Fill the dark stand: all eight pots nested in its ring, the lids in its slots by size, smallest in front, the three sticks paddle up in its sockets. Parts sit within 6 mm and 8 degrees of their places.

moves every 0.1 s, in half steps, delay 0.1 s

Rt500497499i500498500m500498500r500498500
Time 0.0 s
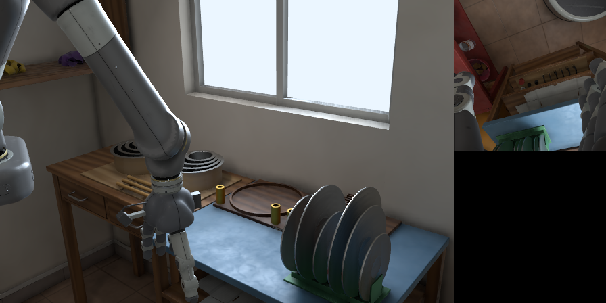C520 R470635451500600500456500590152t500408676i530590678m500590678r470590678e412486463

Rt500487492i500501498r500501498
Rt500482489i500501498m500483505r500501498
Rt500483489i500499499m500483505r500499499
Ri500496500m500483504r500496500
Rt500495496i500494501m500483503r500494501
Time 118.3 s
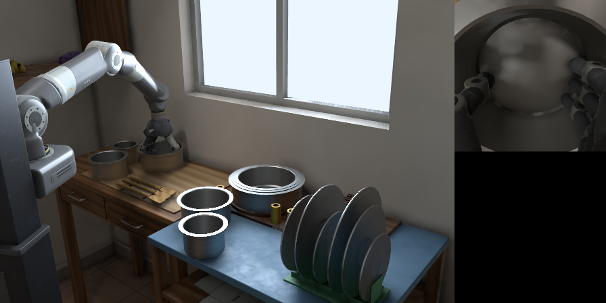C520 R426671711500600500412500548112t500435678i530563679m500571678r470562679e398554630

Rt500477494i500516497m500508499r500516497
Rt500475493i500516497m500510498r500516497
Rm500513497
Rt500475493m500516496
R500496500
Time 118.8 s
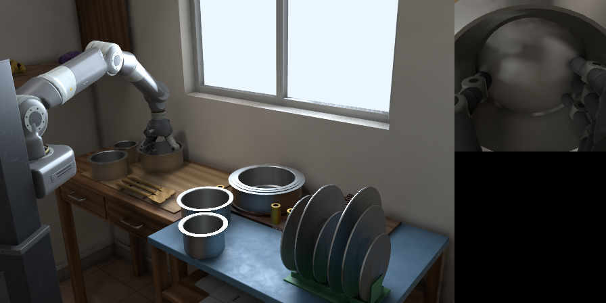C520 R426671711500600500412500548117t500431679i530562680m500572679r470561680e399554629

R500484500
R500466500
R500436500t500483496m500512497
R503408497t500478493m500515496
R516396486t500475491m500516495
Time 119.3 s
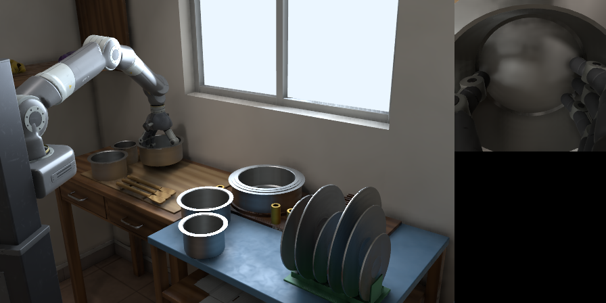C520 R426659711500600500412500548121t500428679i530563680m500573679r470562680e398545627

R530400472500502500500t500475491i500516497m500516495r500516497
R545422459498508501500
R556448448498514501500
R568474435500518500500
R578486428500520500500
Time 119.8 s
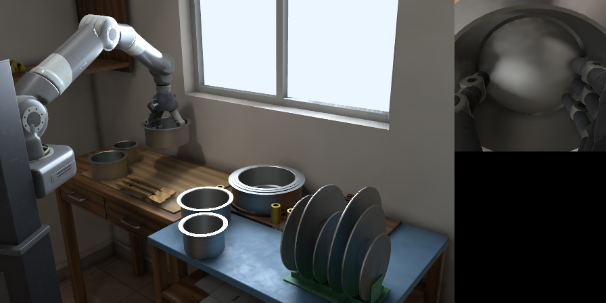C520 R439642699500600501417500556121t500428679i530563680m500573679r470562680e402530617

R583494424499520503500
R581496424498520501500
R581498424500518500500
R580496425500518500500
R581498423500518500500
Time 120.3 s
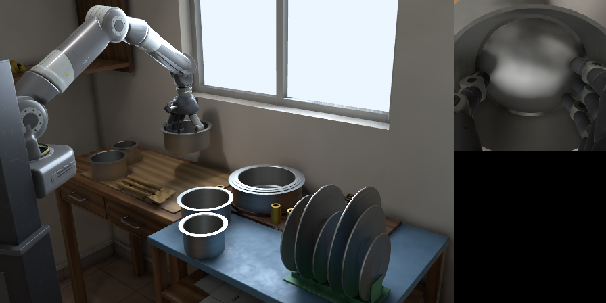C520 R461641678500600500429499570121t500428679i530563680m500573679r470562680e412525607

R581498424500518500500
R580496425499518498500
R580496425497518499500
R580498425498518501500
R581498424500516500500
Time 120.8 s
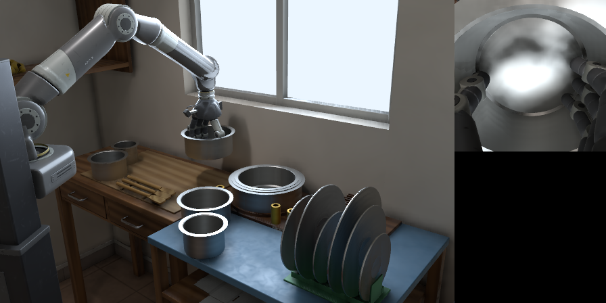C520 R484641658500600500442500581121t500428679i530563680m500573679r470562680e421525598

R581498424502516499500
R580496425500518500500
R580498425499518498500
R582498426499518498500
R581496424500518500500
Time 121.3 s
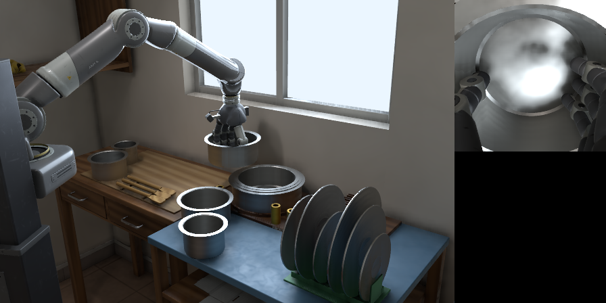C520 R506641637500600500456500590121t500428679i530563680m500573679r470562680e431529589

R580498425500518500500
R576498428499516498500
R570498435499516498500
R554500449499514498500
R540504463500510500500
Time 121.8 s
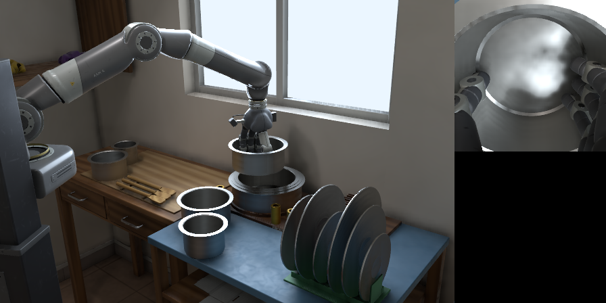C520 R526642619500600500471500596121t500428679i530563680m500573679r470562680e441538582

R524512477
R514518485499502498500
R507512495
hold
hold
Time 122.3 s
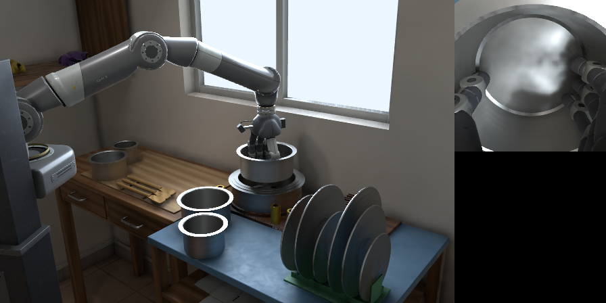C520 R530645616500600500473500596121t500428679i530563680m500573679r470562680e443543580

hold
hold
R497512499502500499500
R497530499503500501500
R497554499
R500568500
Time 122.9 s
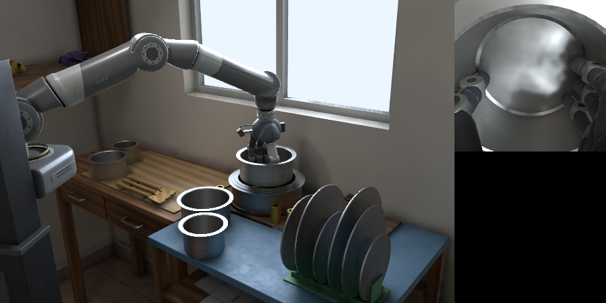C520 R530652615500600501473499596121t500428679i530563680m500573679r470562680e445546580

R498572501
R500562500
R499544498
R499526498
R500510500
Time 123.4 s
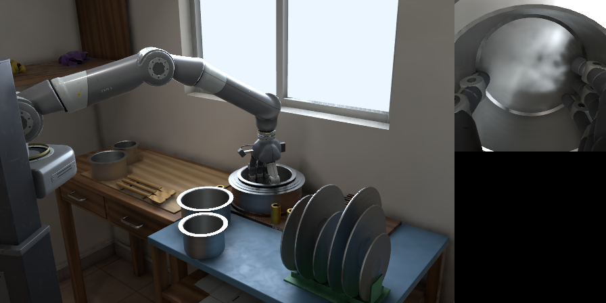C520 R530667615500600501473499596121t500428679i530563680m500573679r470562680e447555581

hold
hold
hold
Rt500507496i500496498m500494499r500497498
Rt500510496i500493498m500490499r500493498
Ri500491499m500490500r500492499
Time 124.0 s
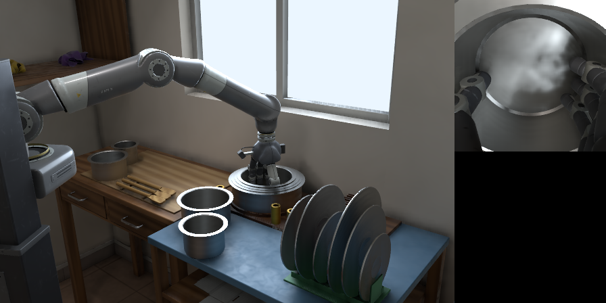C520 R530667615500600501473500596108t500436678i530558678m500567678r470557679e447555581

Rt500505498i500489499m500488500r500489499
Rt500505499i500488500m500488500r500488500
Rt500507500i500488500m500489500r500488500
R498502501t500509500i500488500m500488500r500489500
Rt500509500i500495500m500488500r500495500
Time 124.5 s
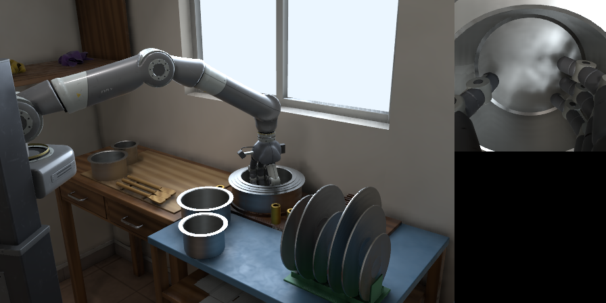C520 R529667615500600501473499596082t500445676i530542678m500550678r470541678e447555581

Rt500511500i500495500m500488500r500496500
Rt500512500m500495500
Rt500510500i500498500m500495500
Rt500505499i500496499m500496499r500496499
R500498500t500501500i500498500m500498500r500498500
